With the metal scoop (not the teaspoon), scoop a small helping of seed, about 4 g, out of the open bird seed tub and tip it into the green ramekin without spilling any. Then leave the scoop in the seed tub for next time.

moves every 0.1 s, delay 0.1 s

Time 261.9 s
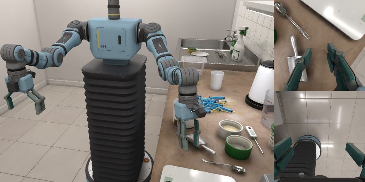C524 R390607442500600500402500521120e403568498 L549617407509597476407500464039e538576479

L535483510499495500500
L532487509499495500500
L523491507499496499500
L515494505500497499500
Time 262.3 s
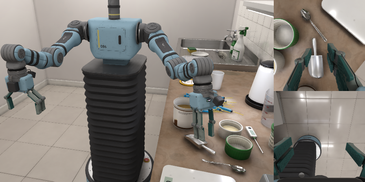C524 R391607442500600500402500521120e403568498 L561611410511596475409499458039e544576481

L507497502
hold
hold
hold
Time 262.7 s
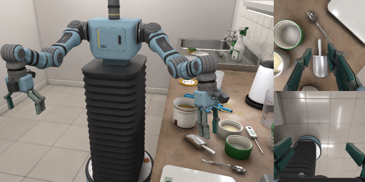C524 R390607442500600500402500521120e403568498 L564610411512596475410500457039e547575481

L500506499500500500496
L501514498
L501523497
L502529496499499500500
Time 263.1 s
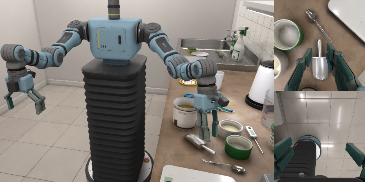C524 R391607442500600500402500521120e403568498 L564614410512596476410500457035e546575481

L502529496
L501524496
L500517497
L500510499
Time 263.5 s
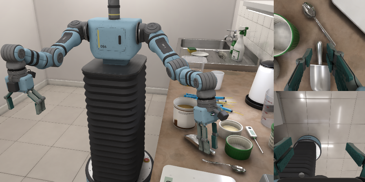C524 R391607442500600500402500521120e403569498 L565625409512596475410500456035e545577482

L500504500
hold
hold
L500500500
L500500500500500500464
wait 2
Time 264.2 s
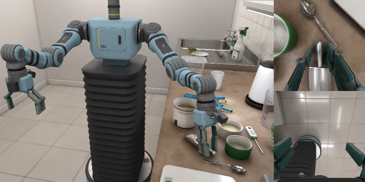C524 R391607442500600500402500521120e403568498 L565627409512596475410500456035e545577482

hold
hold
hold
hold
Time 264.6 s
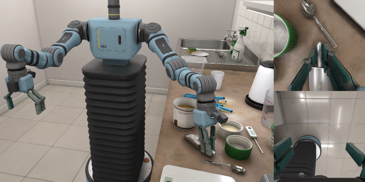C524 R391607442500600500402500521120e403568498 L565627409512596475410500456014e545577482

hold
L500499500500499500500
L500497502500497500500
L498495505500494500500
L497493508500490500500
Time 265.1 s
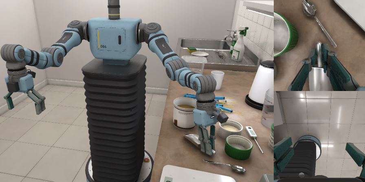C524 R391607442500600500402500521120e403568498 L565626409513596475412500453014e545578482

L496493511501486500500
L495495513501483500500
L494498514501481500500
L494499514501480500500
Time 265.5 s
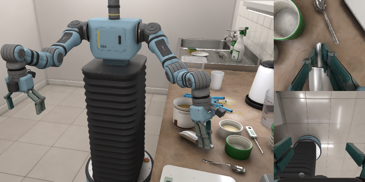C524 R391607442500600500402500521120e403568498 L563624413518596478423500436014e545582484

L494500515501480500500
L494500515500481500500
L494501515500480500500
L494500514501480501500
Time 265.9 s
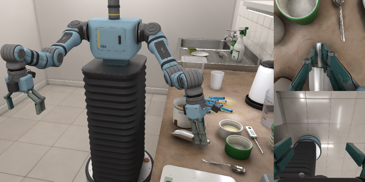C524 R391607442500600500402500521120e403568498 L560624419523596483444499417014e543587486

L494500514501481501500
L494501513501482500500
L494502513501482500500
L495505511501485500500
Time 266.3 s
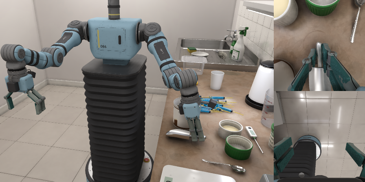C524 R391607442500600500402500521120e403568498 L558624425526596491468500405014e542589487

L497507509500488500500
L498506506500492500500
L498504504500495500522
hold
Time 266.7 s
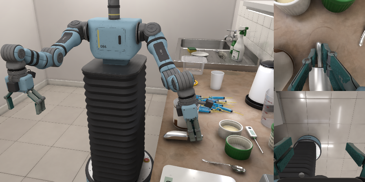C524 R391607442500600500402500521120e403568498 L557627428528596495483500401014e541591488

hold
hold
L500500500501500501500
L500500500501500503500
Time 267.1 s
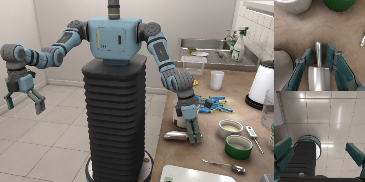C524 R391607442500600500402500521120e403568498 L557627428528596495484500401036e541591488

L500499501501500505500
L501499500501500509500
L502500500502500514500
L502500500502500516500
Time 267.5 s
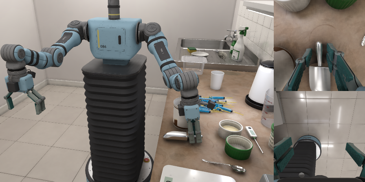C524 R390607442500600500402500521120e403568498 L557627428518598497484500401036e543589487

L502499500502500517500
L501499500502500517500
L501499500502500517500
L501499500502500515500
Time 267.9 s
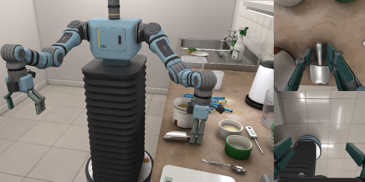C524 R391607442500600500402500521120e403568498 L557627428494600501484500401036e549583486

L502499500502500513500
L501500500501500509500
L500499500500500505500
L500499500500500502500
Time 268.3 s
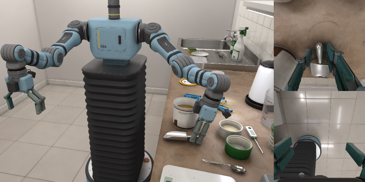C524 R391607442500600500402500521120e403569498 L558627428477597504484500401036e551575483

hold
L500500500
hold
L500500501500500500464
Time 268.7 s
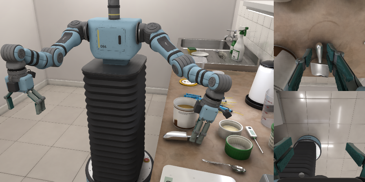C524 R391607442500600500402500521120e403568498 L558627428476597504484500401036e552573483

hold
L500500500
hold
hold
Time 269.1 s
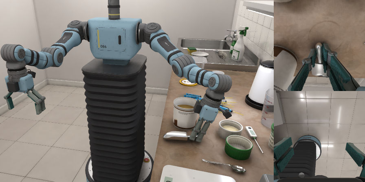C524 R391607442500600500402500521120e403568498 L558627428476597504484500401014e552574483

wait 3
R500498500 L500498500
R500493500e500494500 L500493500e500494500
R500486501e500487500 L500486501e500487501
R500480501e500480500 L500479501e500480501
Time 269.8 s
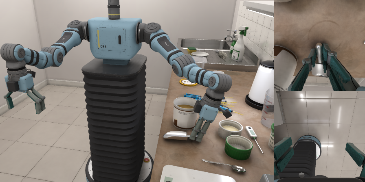C524 R391606442500600500402500521120e403568498 L558626428476597504484500401014e552573483

R499475501e500476500 L500474501e500477500
R499474501e500475499 L500473501e500477500
R500476500e500477500 L499476501e500478500
R500478500e500478500 L499478500e500478500
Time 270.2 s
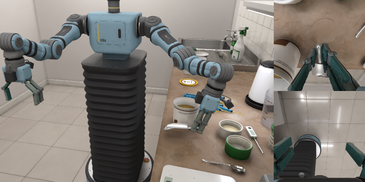C524 R390596443500600500402500521120e402558498 L558616428476597504484500401014e552564483

R500478500e500478500 L500478500e500478500
R500479500e500479500 L500479500e500478500
R500479500e500479500 L500479500e500479500
R500481501e500481500 L500481500e500480500
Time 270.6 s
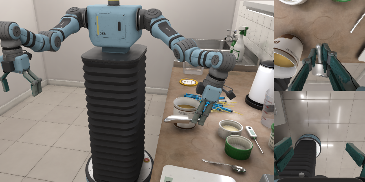C524 R390587442500600500402500521120e402549498 L558607428476597504484500401014e552555483

R500481501e500481500 L500481501e500481500
R500480500e500480500 L500480501e500480501
R500479500e500479500 L500479500e500479500
R500483501e500482501 L500482500e500480500
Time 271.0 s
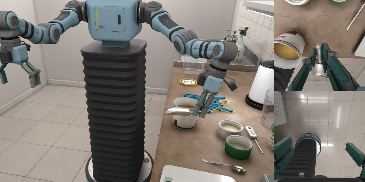C524 R391578442500600500402500521120e402541498 L558598428476597504484500401014e552547483

R500487501e500484501 L499487500e499481500
hold
L500499500
hold
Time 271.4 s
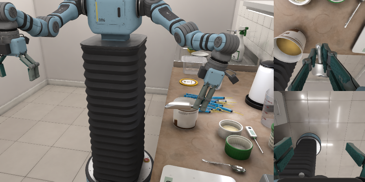C524 R391573443500600500402500521120e403534498 L558593428476597504484500401014e552539483

hold
hold
L501497501498502498500
L503495503497504495500
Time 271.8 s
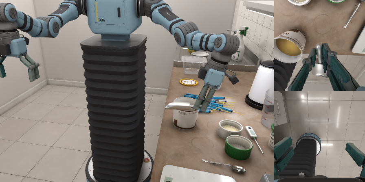C524 R391573442500600500402500521120e403535498 L558593428476597504484500401014e552539483

L505492504495507492500
L506491505493510490500
L506490506492512488500
L507490506492512488500
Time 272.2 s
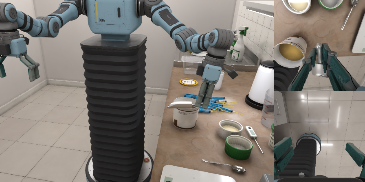C524 R391573443500600500402500521120e403535498 L560591429487599498474495403014e554547488

L507490506492512488500
L507489506492512487500
L505489506492512487500
L504489507492512488500
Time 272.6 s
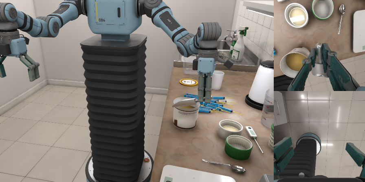C524 R391573443500600500402500521120e403535498 L562586432505599486457489410014e558554495

L502490508492512488500
L501490509492512487500
L499489510492512487500
L498489510492511488500
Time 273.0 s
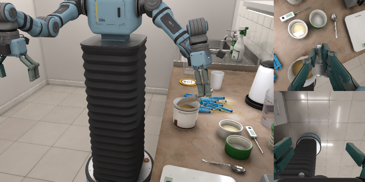C524 R391573443500600500402500521120e403535498 L563582435520594471440488421014e563559502

L496489511492512488500
L495489512492512487500
L494489513492511487500
L493489514492511488500
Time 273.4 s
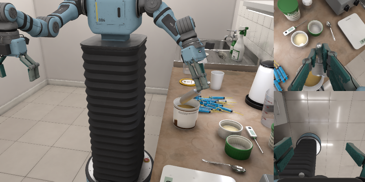C524 R391573443500600500402500521120e403535498 L562578440530584456425492434014e568561511

L491490515492512488500
L491490514492512487500
L492490513492511488500
L492490512493510488500
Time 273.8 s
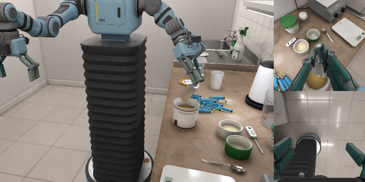C524 R391573443500600500402500521120e403535498 L557573447536570438414500450014e573562521

L494492510495507491500
L496495506497505494500
L498497502
L499499500499501499500
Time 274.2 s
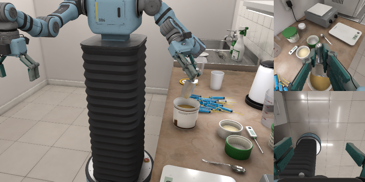C524 R391573443500600500402500521120e403535498 L555570450537561430409507458014e573563525

hold
hold
L500507501499500500500
L500516502498500500500
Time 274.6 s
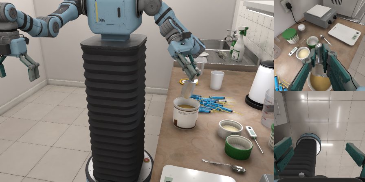C524 R391573443500600500402500521120e403535498 L555570450537561430409507459014e573564526

L499527504495500499500
L498536506493500498500
L497540510490500497500
L497539512487500496500
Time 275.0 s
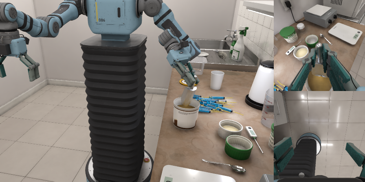C524 R391573442500600500402500521120e403535498 L555580451538556426409505458014e569571536

L497534512487500496500
L498528509488500496500
L499521503491500497500
R500500499 L499516500493501498500
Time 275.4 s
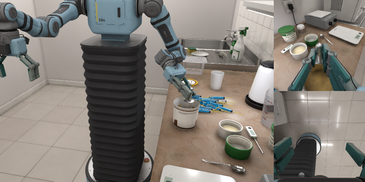C524 R390573443500600500402500521120e403535498 L554596455541538417410503456014e554580558

L498511505493501498500
L496507512494501498500
L495503516496500499500
L496501517
